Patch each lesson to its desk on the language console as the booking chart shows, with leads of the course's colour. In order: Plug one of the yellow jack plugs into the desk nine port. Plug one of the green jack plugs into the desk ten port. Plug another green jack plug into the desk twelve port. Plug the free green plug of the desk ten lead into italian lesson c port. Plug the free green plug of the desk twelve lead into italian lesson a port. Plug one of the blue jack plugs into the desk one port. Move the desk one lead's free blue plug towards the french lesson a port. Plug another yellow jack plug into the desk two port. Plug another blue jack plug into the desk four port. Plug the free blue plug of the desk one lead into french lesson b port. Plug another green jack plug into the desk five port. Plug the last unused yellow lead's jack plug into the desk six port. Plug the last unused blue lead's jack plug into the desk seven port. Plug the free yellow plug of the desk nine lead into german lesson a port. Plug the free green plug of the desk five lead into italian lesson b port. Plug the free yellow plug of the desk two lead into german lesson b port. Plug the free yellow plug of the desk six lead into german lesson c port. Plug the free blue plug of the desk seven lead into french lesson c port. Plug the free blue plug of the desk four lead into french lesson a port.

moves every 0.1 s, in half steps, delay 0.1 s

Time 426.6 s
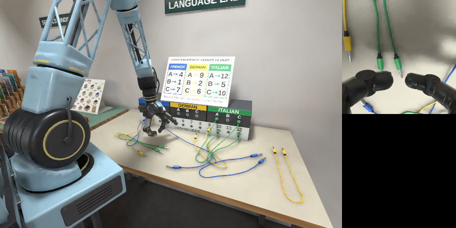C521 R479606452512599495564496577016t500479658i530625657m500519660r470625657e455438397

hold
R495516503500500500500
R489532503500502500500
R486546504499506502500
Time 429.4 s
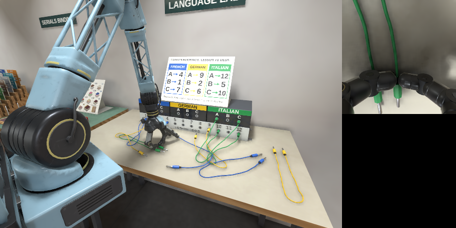C521 R480625451511599494568497574000t500485658i530625657m500509660r470625657e459449413

R497462503502494501500i500494504r500494504e502476465
R495444509504484499500t500507497i500495504m500490494r500495504e498466448
R497430516506464500500i500495504m500489494r500495504
R500426523510446501500t500508496i500492505m500488493r500492505
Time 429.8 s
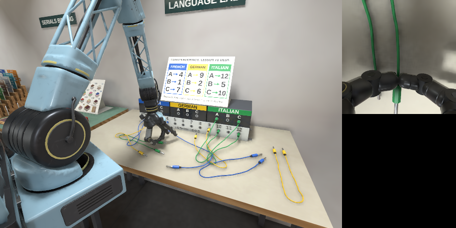C521 R479617452512599496563495577000t500487657i530613667m500508660r470613667e458444406

R505440524512444503500t500509495i500496503m500485491r500496503
R508460521510448503500t500511494m500483489
R510474522509450505500t500512493m500480487e532492459
R511480520509450507500t500514491m500478485e532496468
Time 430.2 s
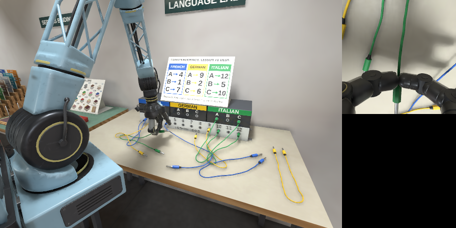C521 R480605457510599508529489595000t500487658i530605672m500509660r470605672e461437392

R513486518509452507500e536502475
R512492522509452507500t500514491m500477484e543508479
R512498522508452509500e551514481
R515502521508452509500e558518487
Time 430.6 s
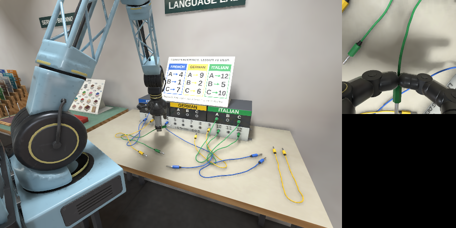C521 R482601461502599516493484598000t500488658i530608671m500509660r470608671e468437386

R516504523508452509500e568526486
R516510525505450510500e589538486
R520518531505444512500
R523524536504438514500
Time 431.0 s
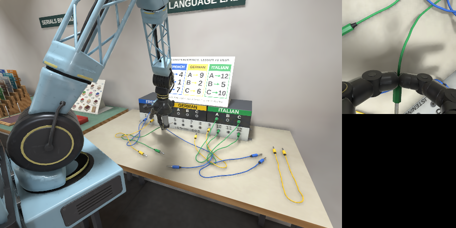C521 R484602466489598519459478589000t500488658i530608671m500509660r470608671e483443383

R525530543504436514500e599578516
R526536547502438513500e569576543
R525540551501442513500e554578557
R526540553499448510500
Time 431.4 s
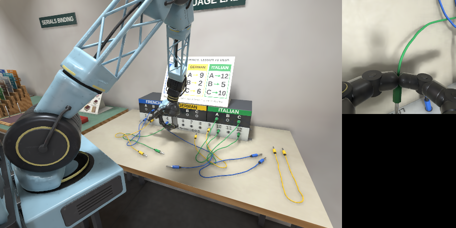C521 R489608475472595512426471561000t500488658i530608671m500509660r470608671e503458387

R525534551500464506500
R516526544501482504500
R511514528
R505504512t500513492m500479486
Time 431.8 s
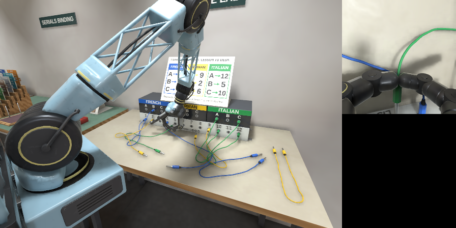C521 R494615486464593503414466538000t500488658i530608671m500509660r470608671e512474397

Rt500510494i500499501m500484490r500499501
R500498500501500498500t500507496m500488493
R500500500
R501500504i500501499r500501499
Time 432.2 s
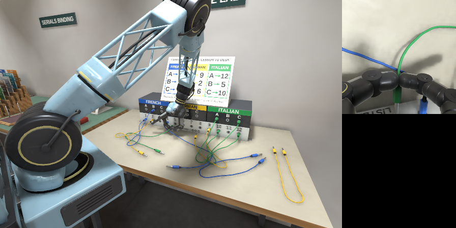C521 R495616487464593503414466538000t500487658i530607671m500509660r470607671e512475398

R505502512500502500500
R508506521i500500499r500500499
R507510525i500497502r500497502
R507504521507500496500i500495503r500495503
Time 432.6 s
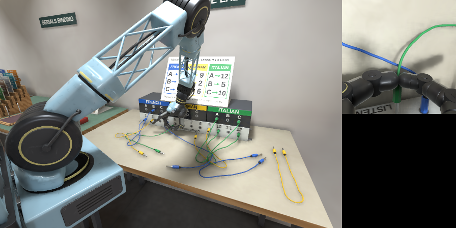C521 R496616490464593503414466538000t500487658i530607671m500509660r470607671e512476399

R506492508519500491500i500494503r500494503
R504486499526500489500t500508495i500498501m500487492r500498501
R502490499531500488500t500510494i500499500m500485491r500498501
R502494501523500492500t500511493i500497501m500483489r500497501
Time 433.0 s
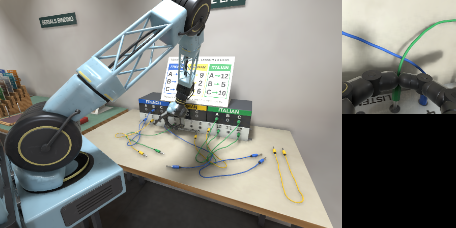C521 R497616492469594514413466535000t500487659i530601674m500509660r470601674e512474396

R503494505511500497500t500513492i500497501m500481488r500497501
R504498507t500515490i500496502m500478485
Rt500516489i500496502m500476483r500497501
Rr500496502
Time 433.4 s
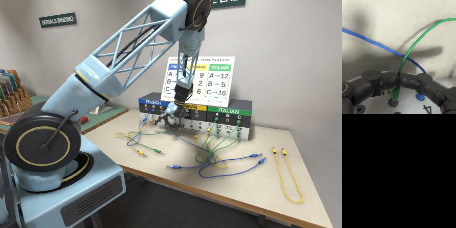C521 R497616493473593523411466531000t500487659i530598675m500509661r470598675e513472392

hold
Rr500498501
R504498509
R509498519
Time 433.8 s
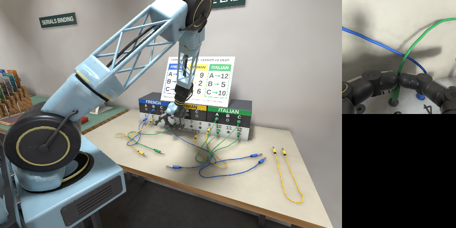C521 R497616493473593524411466531000t500487659i530595676m500508661r470595676e513472392

R513498527
R514496531
R513496529
hold
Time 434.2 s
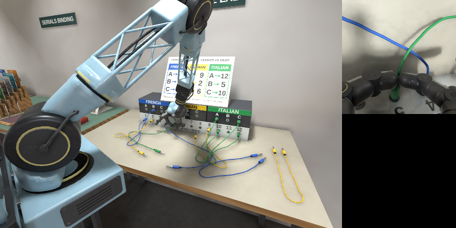C521 R499616497472593523411466531000t500487659i530595676m500508661r470594677e513474395

hold
hold
R503494505
R499496496
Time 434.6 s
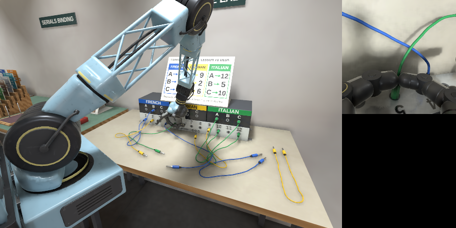C521 R499616497472593523411466531000t500487659i530595676m500508661r470594677e514474395

R498496493
hold
R499496496
hold
Rm500477484
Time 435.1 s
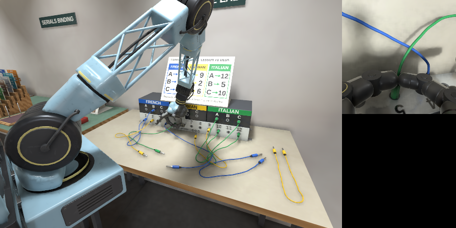C521 R499616497473593524411466531000t500487659i530595676m500508661r470594677e513473394

R499496498t500511492i500507496m500484488r500508496
Rt500501496i500520488m500498495r500517491
R499496496t500493499i500521487m500509499r500528482
R499492489t500492499i500516490m500511500
R503476474t500492499i500513490m500512501
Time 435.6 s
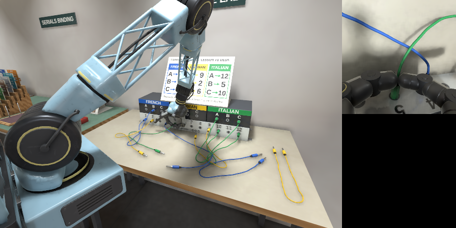C521 R499616497473593524411466531001t500485658i530610668m500509659r470610669e513473394

R514460460501498498500t500496500i500510492m500506501r500506495
R534442445499496498500t500499500m500501500
R555430439497496497500
R572430437497496497500
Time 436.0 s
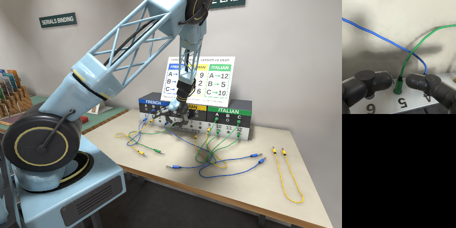C521 R502608489474594524410467530018t500479658i530623658m500520660r470624657e512467385

R582436440497494497500
R591444445497494497500
R595448446497496497500
R598454447497496495500
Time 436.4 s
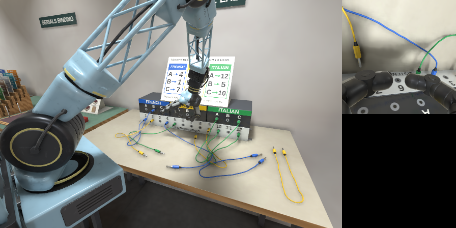C521 R519594476476595522408471527016t500479658i530624657m500519660r470625657e512460371

R602460448497494495500
R604466449497494495500
R606472449497496497500
R606476451497496495500
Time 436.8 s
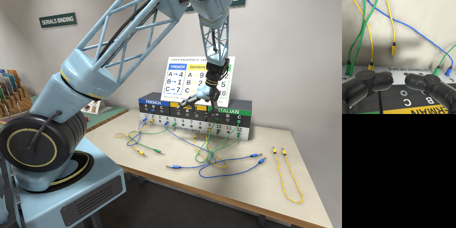C521 R541585465478596520406474524016t500479658i530624657m500519660r470625657e514459361

R608482452497494495500
R608486450497494495500
R608490450497496495500
R609494452498496493500
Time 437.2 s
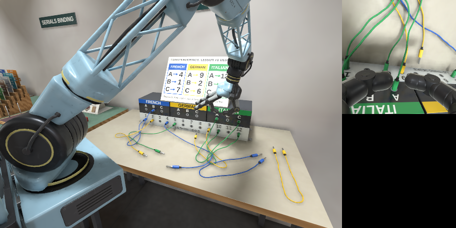C521 R563580454480596518405477520016t500479658i530624657m500519660r470625657e519464355

R609498454498496493500
R609506454497496495500
R609512452497496495500
R607516454500494494500
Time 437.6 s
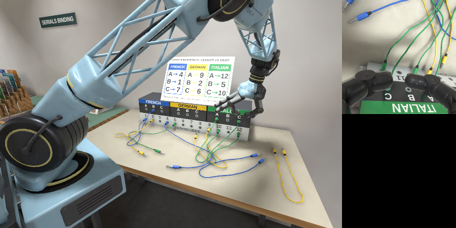C521 R587580444483597516403480517016t500479658i530624657m500519660r470625657e526472353

R606522456500494494500
R606530456498496493500
R605540460498496493500
R600548462498494491500
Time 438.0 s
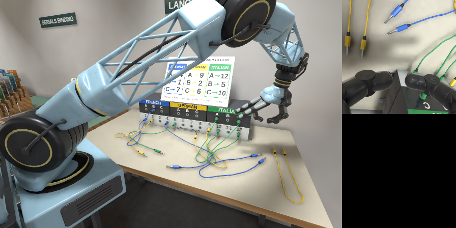C521 R610584434485598514402483513016t500479658i530624657m500519660r470625657e535485353

R595558467498494491500
R577564478498496493500
R557564489500496494500
R536554498
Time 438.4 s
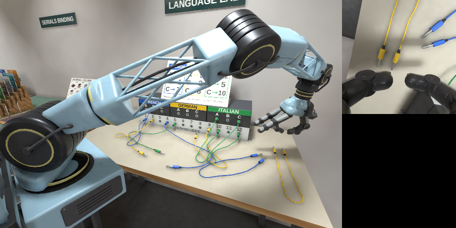C521 R630596427488598513401487509016t500479658i530624657m500519660r470625657e543503357

R520542502
R507524504
hold
hold
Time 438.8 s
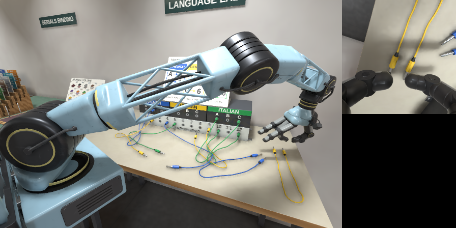C521 R636605426490599513401489508016t500479658i530624657m500519660r470625657e545511360

hold
hold
hold
R499500502
R499500502
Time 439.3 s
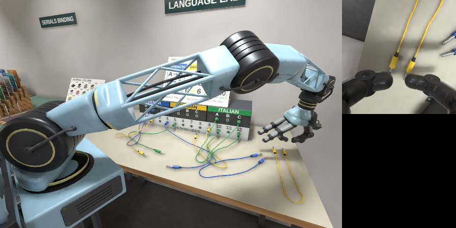C521 R636605426491599513401490508016t500479658i530624657m500519660r470625657e545511359

hold
hold
R498518499500502500500
R498538499500506500500
R496556499500512500500
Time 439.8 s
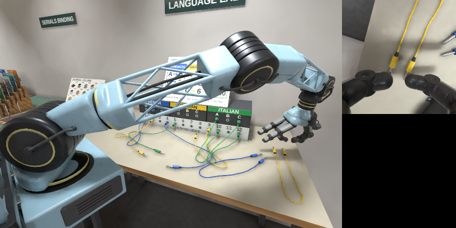C521 R636606427491599513401490508016t500479658i530624657m500519660r470625657e545511359

R497558497500518500500
R497554497500514500500
R498548499
R500536500501502498500
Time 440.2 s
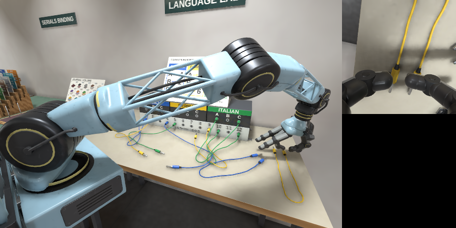C521 R635618426492599514402489518016t500479658i530624657m500519660r470625657e546515359

R500524500
R500514500
R500510500
R500506500
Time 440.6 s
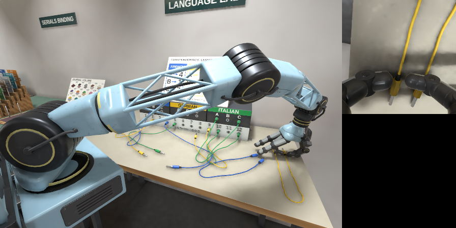C521 R635625426492599514402490519016t500479658i530624657m500519660r470625657e547518359

hold
hold
R499502498t500504500m500497500
R499504496t500505500m500495500
hold
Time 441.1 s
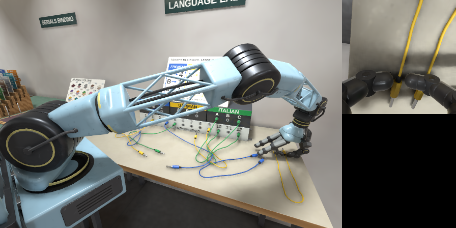C521 R635625426493599514402490519013t500481657i530624657m500517660r470625657e547518359

Rt500504500m500495500
R498500501t500503501m500495500
Rm500495500
R500498500t500500499m500497498
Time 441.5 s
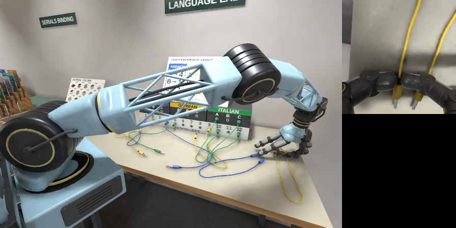C521 R635625426493599514402490519003t500485657i530624657m500512660r470625657e547518359

R500496500t500502498i500495504m500494496r500497502
R500490500i500493506m500495497r500496503
R498482499t500503499i500493506m500497499r500496503
R491464495498500501500i500493505m500497499r500492506
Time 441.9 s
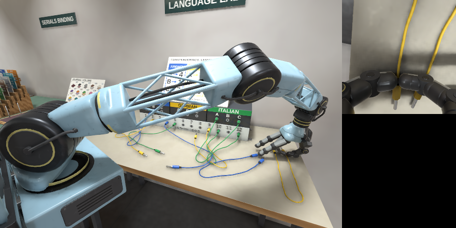C521 R635624426493599514402490519000t500486657i530620661m500509659r470621660e547517358

R482444489t500504499i500492506m500496499r500492506
R463422483497502503500i500492505m500495498r500492506e484432468
R443410480496504507500t500504498i500492505m500493497r500492505e475416464
R428410481495506509500t500505497i500493504m500492496r500492505
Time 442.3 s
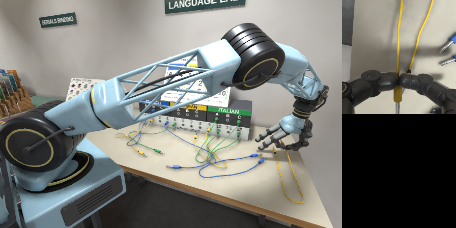C521 R629611423491599512403489521000t500487657i530611667m500509659r470613666e545507355

R416416488495504511500
R409424491495504511500t500506497m500491495
R406430496496504513500i500500501m500490495r500499501
R400436500494506513500t500507496i500501500m500489494
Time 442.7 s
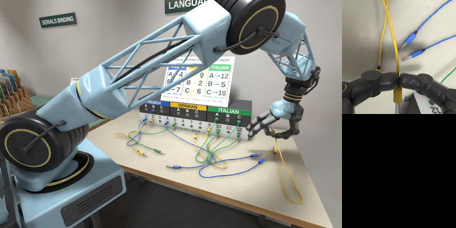C521 R611594420486599509404484525000t500487657i530606670m500509660r470606670e536487348

R396444506494506513500t500507496
R393452511494504513500t500508496m500488493
R390460514496504513500t500509495i500499500m500487492
R388468520496504513500
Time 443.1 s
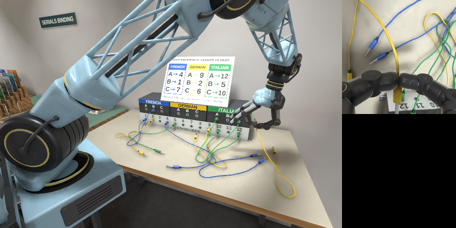C521 R589583421479598506407478529000t500487657i530607670m500509660r470606670e526471346

R386474526495506511500i500498501m500485491r500498501
R387484532495506511500
R388494536497504512500t500510494i500498501m500484490r500497502
R390504543499504512500
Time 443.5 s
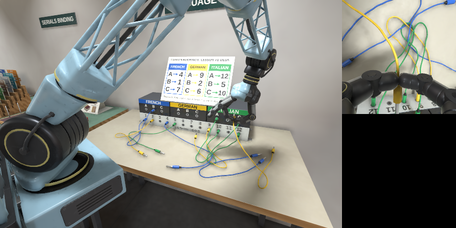C521 R564578427473596504410473534000t500487657i530605671m500509660r470605671e516459347

R391510548497504512500t500511493i500497502m500483489r500497502
R394518551497502510500
R399526554498502508500t500512493i500497502m500481488r500497501
R404536558498502506500
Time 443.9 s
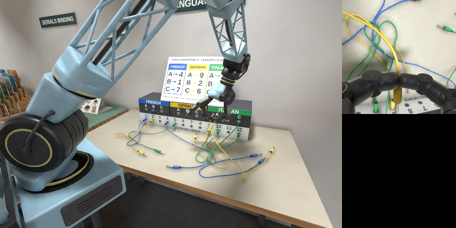C521 R541581437467594503413468536000t500487657i530602673m500509660r470602673e511455352

R409542563t500513492i500497502m500480487r500497501
R414548567501500502500i500496502m500478486r500497501
R422552569
R430560571t500514491m500477484r500497502
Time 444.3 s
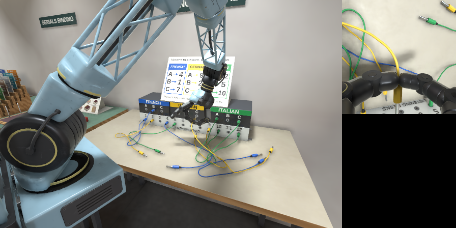C521 R522591450465593502414466537000t500488658i530599675m500509660r470599674e511456362

R437566575t500515491i500498501m500477484r500497502
R446568578
R456570579i500497501
R470564575
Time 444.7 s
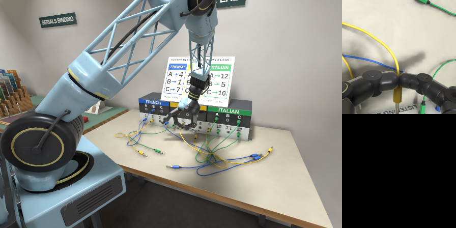C521 R510605467464593502414466537000t500488658i530596676m500509661r470596676e514464377

R486554565
R498536551
R504524537
R505510520
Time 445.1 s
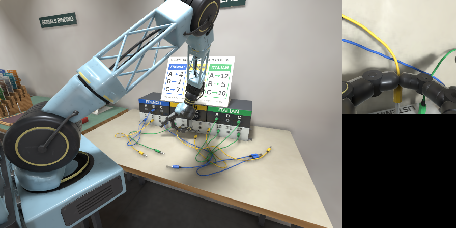C521 R507615480464593502414466537000t500488658i530594676m500509661r470595676e517475390

Rt500514491m500478485r500499500
Rt500510493i500498501m500483489r500497501
Rt500507496i500497501m500488493r500496501
Ri500499501r500499501
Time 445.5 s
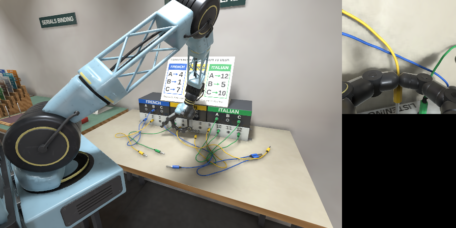C521 R507616481464593502414466537000t500488658i530594677m500509661r470594677e517477392

R500500500
Ri500502499r500502500
R501502502500502500500
R505502506500504500500
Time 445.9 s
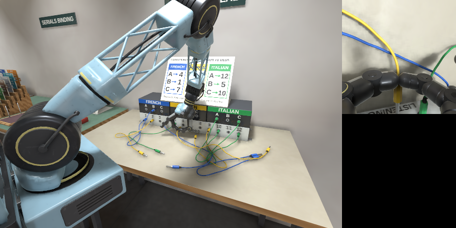C521 R507616481464593503414466537000t500488658i530593677m500509661r470594677e517477392

R508502509500504500500
R507500510500504500500
R504504516500504500500
R504508522
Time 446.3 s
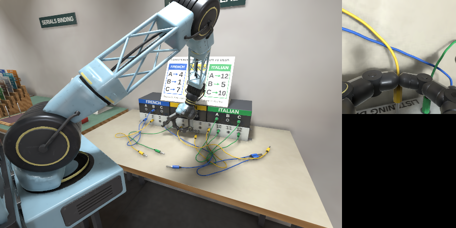C521 R509616483464593504415466540000t500488658i530594676m500509661r470594677e518478393

R507504521505500497500
R505494510519498491500
R504486499529498487500t500508495m500487492r500500499
R503488497531498488500t500510494m500484490
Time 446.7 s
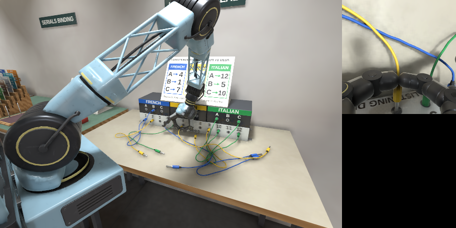C521 R510617487468594512414466537000t500488659i530594676m500509661r470594677e518478392

R502492501524498490500t500512492m500482488
R503494505514500496500t500513491m500480487
R504496507t500515490m500478485
Rt500516489m500476483
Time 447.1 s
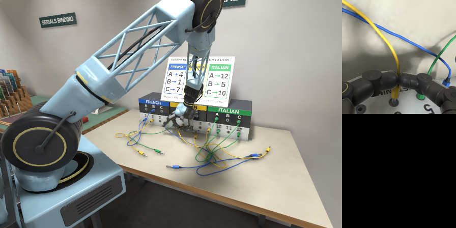C521 R510616487473593524412466532000t500487659i530594676m500508661r470594676e518473385

hold
hold
hold
R507498512
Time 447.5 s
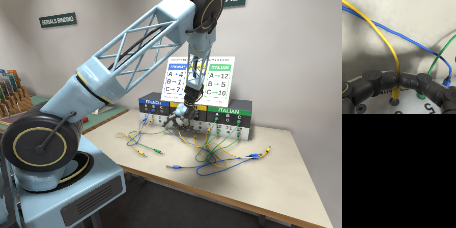C521 R510616487473593524412466532000t500487659i530594676m500508661r470594676e519474385

R512498524
R514498531
R516496532
R512496524
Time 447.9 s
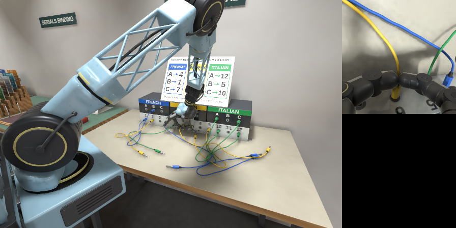C521 R512616491473593524412466532000t500487659i530594676m500508661r470594676e519475387

R508496515
hold
hold
R505496506
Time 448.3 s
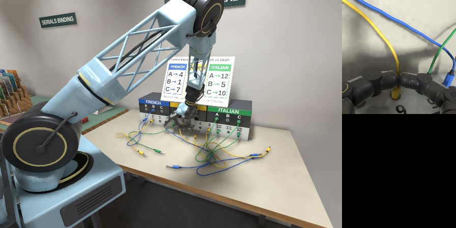C521 R512616491473593524412466532000t500487659i530594676m500509661r470594676e519476388

R501496496
R499496496
R499496496
hold
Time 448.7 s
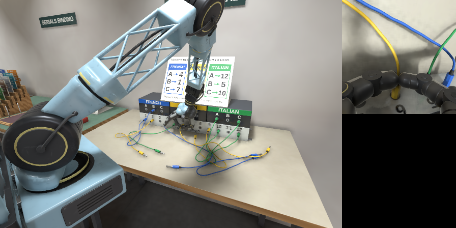C521 R512616491473593525412466532000t500487660i530594676m500508661r470594676e519475387

hold
R501496498t500515490i500503499m500479485r500503499
Rt500506494i500514493m500491492r500515493
R499496496t500495499i500521488m500505498r500519490
